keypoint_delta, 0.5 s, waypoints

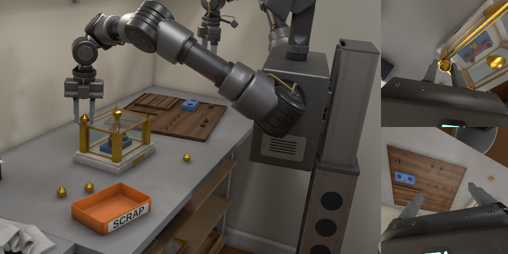R 92 340 1652, 0 100 0, 23 0 -97, 110. L -284 481 1291, 0 100 0, 99 0 14, 32. Base. Camera 1423, 3 35 94, 100 -8 0

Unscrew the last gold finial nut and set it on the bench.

R500500500 L500500500473500520527500478 B500500500
